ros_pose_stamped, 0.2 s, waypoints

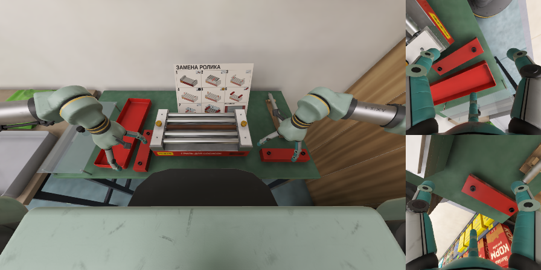R 379 -331 143, 0 0 -100, -1 -100 0, 142, tips 0 -82 147, 71 41 147, -71 41 147. L 331 301 185, 0 0 -100, -100 1 0, 132, tips 0 74 147, 64 -37 147, -64 -37 147. Base. Head 0 57. Camera 95 0 660, 54 0 -84, 0 -100 0
right_pose: {position: {x: 0.3794, y: -0.3315, z: 0.1425}, orientation: {x: 1.000, y: -0.004, z: -0.002, w: 0.002}}
right_gripper: {position: 0.1421}
right_thumb: {thumb_x: 0.0000, thumb_y: -0.0823, thumb_z: 0.1467}
right_index: {index_x: 0.0705, index_y: 0.0408, index_z: 0.1467}
right_middle: {middle_x: -0.0708, middle_y: 0.0407, middle_z: 0.1468}
left_pose: {position: {x: 0.3306, y: 0.3010, z: 0.1852}, orientation: {x: 0.702, y: -0.712, z: 0.001, w: 0.003}}
left_gripper: {position: 0.1325}
left_thumb: {thumb_x: 0.0000, thumb_y: 0.0743, thumb_z: 0.1467}
left_index: {index_x: 0.0642, index_y: -0.0372, index_z: 0.1470}
left_middle: {middle_x: -0.0643, middle_y: -0.0371, middle_z: 0.1473}
base: {forward: 0.0000, left: 0.0000, turn_left: 0.000}
head: {pan: -0.001, tilt: 0.999}

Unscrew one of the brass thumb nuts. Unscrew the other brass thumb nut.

right_pose: {position: {x: 0.3844, y: -0.3256, z: 0.1813}, orientation: {x: 0.995, y: -0.095, z: -0.003, w: 0.002}}
right_gripper: {position: 0.1270}
right_thumb: {thumb_x: 0.0000, thumb_y: -0.0703, thumb_z: 0.1467}
right_index: {index_x: 0.0605, index_y: 0.0348, index_z: 0.1467}
right_middle: {middle_x: -0.0608, middle_y: 0.0347, middle_z: 0.1468}
left_pose: {position: {x: 0.3386, y: 0.2959, z: 0.1901}, orientation: {x: 0.702, y: -0.712, z: 0.001, w: 0.003}}
left_gripper: {position: 0.1163}
left_thumb: {thumb_x: 0.0000, thumb_y: 0.0663, thumb_z: 0.1467}
left_index: {index_x: 0.0552, index_y: -0.0312, index_z: 0.1470}
left_middle: {middle_x: -0.0553, middle_y: -0.0321, middle_z: 0.1473}
base: {forward: 0.0001, left: -0.0002, turn_left: 0.000}
head: {pan: -0.002, tilt: 0.998}
